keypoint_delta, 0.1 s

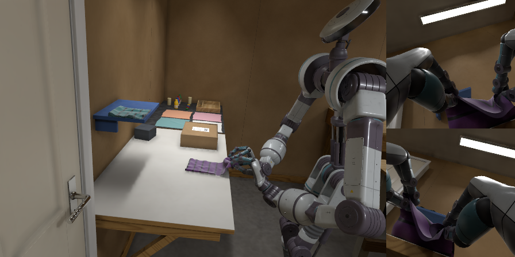R 262 610 1378, -95 3 -30, -3 -100 0, 0, tips 20 38 152, 29 54 152, 6 56 152. L 258 592 1267, -90 0 44, 0 100 1, 0, tips 21 -45 154, 31 -60 154, 6 -59 154. Base. Camera 1509, 2 32 95, 100 -7 0

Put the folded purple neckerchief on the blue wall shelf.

R501500501t503508498i500497499m500500500 L501501500t504470488i497519491m501508496 B500500500
